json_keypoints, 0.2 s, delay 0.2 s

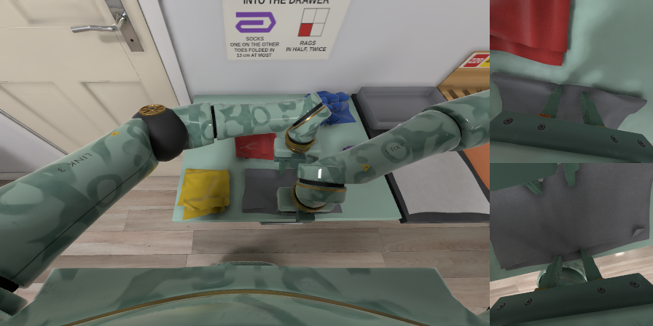R 302 -129 776, 3 0 -100, -2 -100 0, 36. L 422 -133 776, -13 -1 -99, -4 -100 1, 36. Base. Head 0 60. Camera 168 0 1272, 50 0 -87, 0 -100 0
{"right": {"points": [298.3, -128.8, 896.1, 302.6, -100.8, 776.1, 301.6, -157.0, 776.1]}, "left": {"points": [437.4, -132.0, 895.1, 420.4, -161.0, 776.6, 422.7, -105.2, 775.7]}, "base": [0.0, 0.0, 0.000], "head": [-0.001, 1.052]}

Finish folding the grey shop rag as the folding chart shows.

{"right": {"points": [298.4, -129.2, 890.8, 302.9, -101.2, 770.8, 301.7, -157.3, 770.8]}, "left": {"points": [437.7, -132.7, 889.9, 420.7, -162.7, 771.4, 423.1, -104.8, 770.5]}, "base": [0.0, 0.1, 0.000], "head": [-0.001, 1.053]}
